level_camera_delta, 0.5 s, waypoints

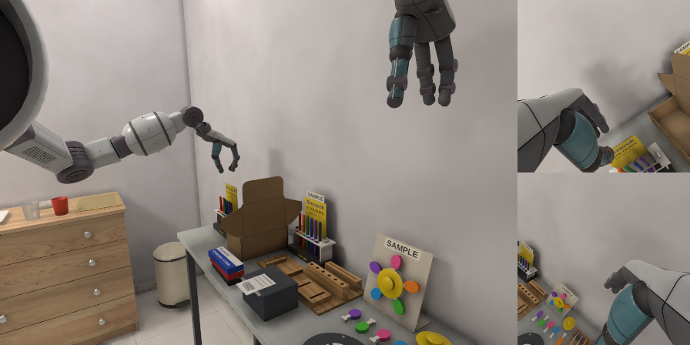R 253 -5 511, 0 100 0, 76 0 65, 119, tips 21 -14 152, 30 130 154, 6 130 155. L -143 251 1262, 3 100 3, -88 4 -48, 27, tips 22 -34 153, 29 -82 154, 6 -82 154. Base. Camera 542, -1 21 98, 100 4 0

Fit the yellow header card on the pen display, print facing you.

R500500500 L480466484496498504503t500502500i500499500m500499500 B500500500
